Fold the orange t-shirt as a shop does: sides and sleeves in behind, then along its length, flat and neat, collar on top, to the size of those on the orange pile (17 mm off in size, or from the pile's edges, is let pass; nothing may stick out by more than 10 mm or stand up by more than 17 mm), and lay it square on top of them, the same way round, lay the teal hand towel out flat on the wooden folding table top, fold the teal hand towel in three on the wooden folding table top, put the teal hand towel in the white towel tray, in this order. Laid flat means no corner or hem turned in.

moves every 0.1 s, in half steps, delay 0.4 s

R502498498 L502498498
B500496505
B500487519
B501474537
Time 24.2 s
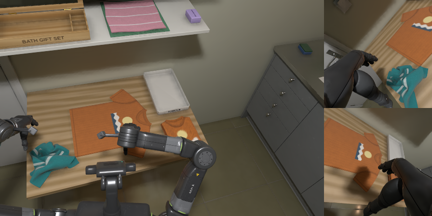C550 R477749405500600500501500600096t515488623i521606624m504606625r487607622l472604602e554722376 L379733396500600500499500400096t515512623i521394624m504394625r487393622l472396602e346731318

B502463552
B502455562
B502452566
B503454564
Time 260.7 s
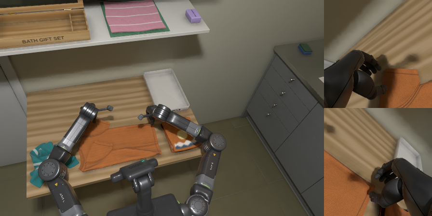C550 R504795470500600501469499595034t515523624i521571625m504571625r487571622l472573609e583768417 L425792467499600502530502405037t515479624i521427625m504427625r487427622l472425609e402765372

L500510498
hold
hold
hold
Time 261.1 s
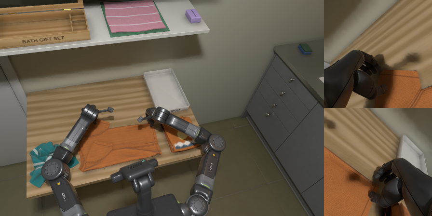C550 R504801470500600501469499595034t515523624i521571625m504571625r487571622l472573609e584771417 L424800470499600502530502405037t515479624i521427625m504427625r487427622l472425609e403769373

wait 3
L499496496
hold
hold
L500498498
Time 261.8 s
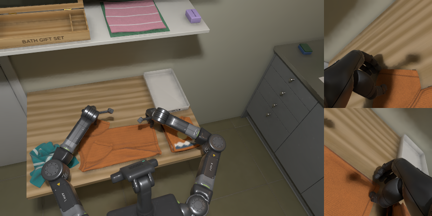C550 R504802470500600501469499595034t515523624i521571625m504571625r487571622l472573609e584771417 L424802470499600502530502405037t515479624i521427625m504427625r487427622l472425609e403770373

hold
R500500498 L500500498
R500504498 L499504496
R500508498 L499506496
R500508498 L499508496
R500508498 L499508496
R500508498 L499508496500500498500
R500508498 L497508497
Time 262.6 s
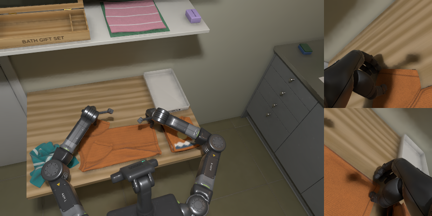C550 R504802471500600501469499595034t515523624i521571625m504571625r487571622l472573609e584771417 L424802470499600502530502405037t515479624i521427625m504427625r487427622l472425609e402770373

R500506498 L499506496
R500506498 L499506494500498500500
R500506498 L499506496
R500508498 L499508496
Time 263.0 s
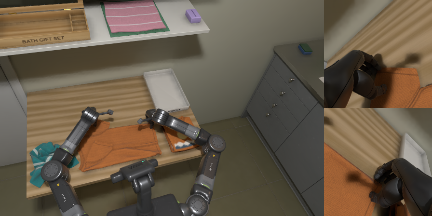C550 R504804471500600501469499595034t515523624i521571625m504571625r487571622l472573609e584772417 L424804470500600502530502405037t515479624i521427625m504427625r487427622l472425609e402771373

R500498498 L500498498
Rt500500501
Lt499501500
hold
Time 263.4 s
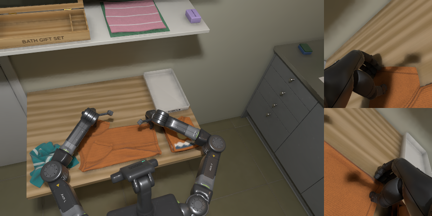C550 R504806471499600501469498595034t515523624i521571625m504571625r487571622l472573609e584773417 L424806469500600502531502405037t515479624i521427625m504427625r487427622l472425609e401772372

hold
hold
Rt500499500
Ri500501500r500501500l500501500
R500502498 L500502498
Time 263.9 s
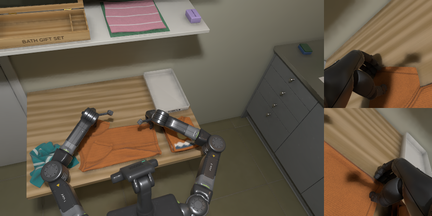C550 R504806471499600501469499595034t515523625i521571625m504571625r487572622l472574609e584773417 L424806469500600502531502405037t515479624i521427625m504427625r487427622l472425609e402772373

hold
R500502498t500501500r500499500l500499500 L500504498
R500504498t500503500i500499500r500495500l500495500 Lt500496500i500502500m500501500r500505500l500505500
Rt500508499i500496500m500499500r500494500l500494500 L500506498t501488498i500506499m500503499
Rt500503500i500499500r500497500l500497500 Lt502481496i500510498m501505499r500505500
R500506500t500499500m500499500r500502500l500502500 Lt502483496i500509498m501505499r500503500l500503500
Ri500501500 Lt500493499i500505500r500503500l500503500
Rt500497500 L500504498t499502501i500501501m500502500r500504500l500504500
Rr500501500 Lt499505502i500499501r500504500l500504500
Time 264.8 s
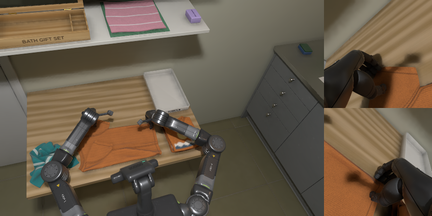C550 R504806470499600501469499595031t515525624i521570625m504571625r487568622l472570609e584773417 L424806469500600502531502405032t515476624i521429625m504428625r487431622l472429609e402772373

R500504498r500499500l500499500 L499506496t499505502m500501501r500503500l500504500
Rt501502500i500498500r500496500l500496500 Lt499505502i500498501r500501500l500501500
Rt501511498i500494499m500497500r500495500 Lt499507502i500496501m500499501r500497500l500497500
Rt502519495i500490498m500495499 L500508498t499509501i500494501m500497500r500494500l500493500
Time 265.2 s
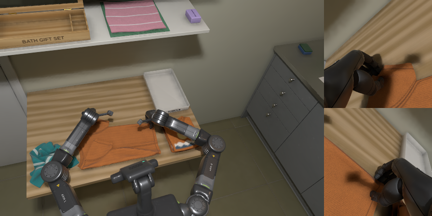C550 R503806471499600501469499595030t515525624i521570625m504570625r487570622l472572609e584773417 L424806469500600502531502405012t516462621i521437624m505433624r487435622l472433609e402772373

Rt502520494i500490497m500494498r500498500l500498500 L500508498t500510501i500494501r500494500l500493500
R500502500t501510497i500494499m500496499r500497500l500497500 Lt500510501i500494501m499497500r500496500
R500500498t500499501i500499500r500497500l500496500 L499506496t500510502i500494501
R500502498t499494503i500502501m500500501r500497500 Lt500509502i500494501
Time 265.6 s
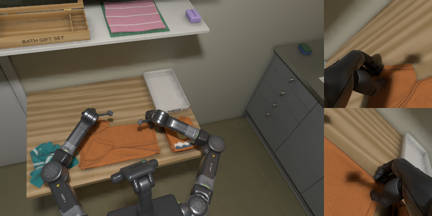C550 R504806471499600501469499595026t515527624i521568625m504570625r487567622l472569609e584773417 L424806469500600502531502405016t515466623i521437624m504434625r487437622l472435609e401773372

Rt499493503i500502501m500500501r500497500l501497500 Lt500508502m500500501
R500504498t499493503i500503501 Li500497501
R500506498500500500500t499493503 Lt500505501i500497501r500501500l500501500
Rt499493503i500502501m500501501 Lt500499500i500501500m500501500r500504500l500504500
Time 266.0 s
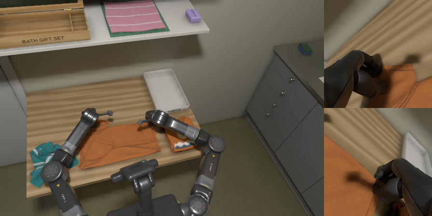C550 R504807471499600501469499595004t516542620i521560623m504564624r487563622l472565609e584774417 L424806469500600502531502405026t515473623i521432625m504430625r487431622l472428609e402772373

R502506498t499491503i500503501m500502501r500503500l500503500 L502508498t501489498i500506499m500504499r500505500l500506500
Rt499488503i500503501r500506500l500506500 Lt502481495i500511497m500506498
Ri500503500m500502500r500506500l500506500 L500506498t502480494i500511497m501506498r500503500
Rt499486502i500503500m500502500 Lt501490497i500507499r500503500l500502500
R501506496t499485502 Lt499501501i500501501m500501500l500502500
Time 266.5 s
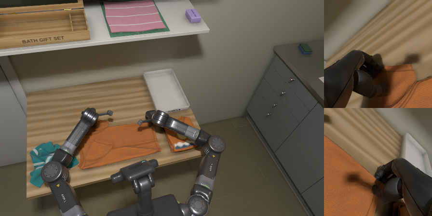C550 R503807471499600502469498595009t516540622i521562624m504564625r487560622l473562609e584774417 L424806469500600502531502405031t515475624i521428626m504430626r487432622l472429609e402772373

Rt499485502 L501504496t499506503i500498501m500500501r500502500l501503500
Rt500486502 Lt499507503i500498501r500502500
R499506496t500488502 L502506498t499506502r500502500l500503500
Rt500499501i500499500m500499500r500496500l500495500 Li500498501r500502500
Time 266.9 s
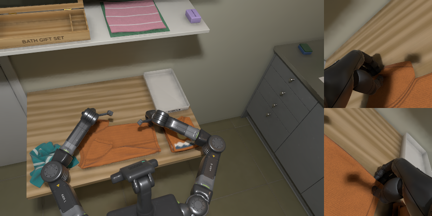C550 R503806471499600502469498595014t515537622i521565625m504566625r487566622l473568609e584774417 L424806469500600502531502405005t517457620i521439623m504437624r487436622l472434609e402773373

R500506498t501509499i500496499m500497499 L500508498t500504501r500502500
R502506498t502517496i500492498m500496498 Lt500504501
Rt502517495i500492498m500496498r500498500 Lt500504501i500497501
Rt501509498i500496499m500497500r500498500l500499500 Lt500505501
